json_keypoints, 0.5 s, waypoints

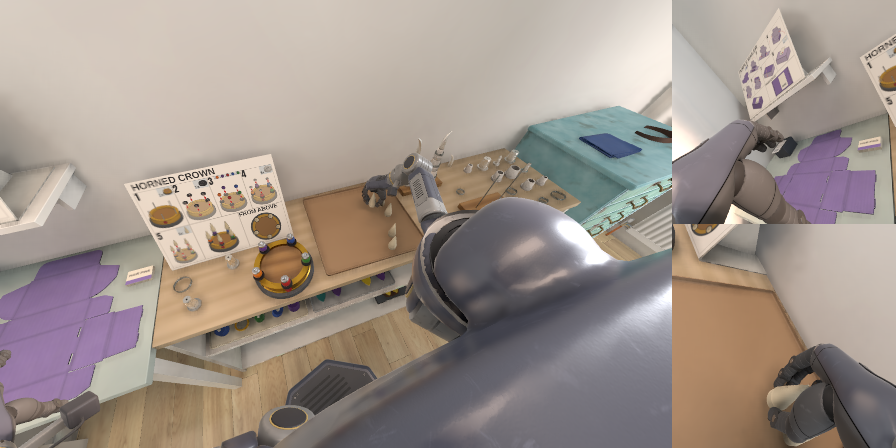R 495 -526 63, 0 0 -100, 94 34 0, 21, tips 15 28 124, 24 64 125, 7 64 125, -10 40 63, -21 39 56. L 400 328 264, 54 17 -83, -79 -24 -56, 96, tips 15 12 123, 21 -106 124, 4 -106 125, -13 -107 122, -28 -104 102. Base. Head -37 52. Camera 93 -47 696, 50 -37 -79, -60 -80 0
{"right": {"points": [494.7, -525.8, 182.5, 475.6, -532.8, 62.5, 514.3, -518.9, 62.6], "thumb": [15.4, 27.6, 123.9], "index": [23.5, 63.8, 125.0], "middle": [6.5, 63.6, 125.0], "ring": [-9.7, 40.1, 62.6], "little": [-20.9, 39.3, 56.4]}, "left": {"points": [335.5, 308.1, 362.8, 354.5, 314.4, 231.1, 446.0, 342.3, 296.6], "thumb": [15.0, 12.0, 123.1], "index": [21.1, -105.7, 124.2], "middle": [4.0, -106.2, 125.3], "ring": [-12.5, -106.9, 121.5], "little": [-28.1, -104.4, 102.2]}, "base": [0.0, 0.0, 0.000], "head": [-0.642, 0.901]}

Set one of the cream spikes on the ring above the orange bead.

{"right": {"points": [492.7, -481.8, 235.5, 482.1, -488.5, 115.5, 504.0, -475.2, 115.5], "thumb": [16.4, 41.4, 120.0], "index": [22.5, 56.8, 123.3], "middle": [5.7, 56.2, 122.2], "ring": [-9.6, 41.0, 57.1], "little": [-20.9, 39.9, 53.0]}, "left": {"points": [335.4, 308.2, 362.9, 354.3, 314.4, 231.1, 445.9, 342.3, 296.6]}, "base": [-0.3, -0.1, 0.000]}
